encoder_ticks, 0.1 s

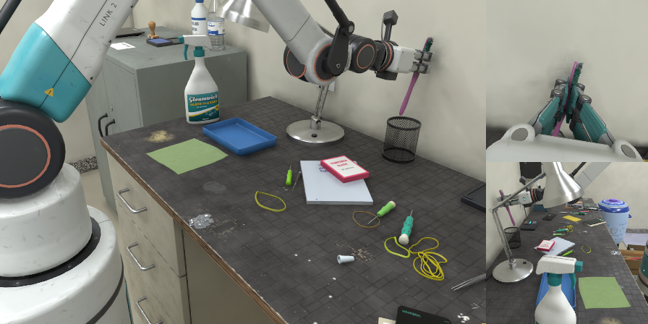R joints 3 41 136 3 12 -3, 920 -37 246, 98 -3 -22, -3 -100 0, 4. Torso joints 19. Camera -2 -609 494, 51 73 -45, 82 -57 -1
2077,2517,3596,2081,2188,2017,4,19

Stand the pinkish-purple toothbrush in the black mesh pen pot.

2077,2517,3595,2077,2189,2020,0,19
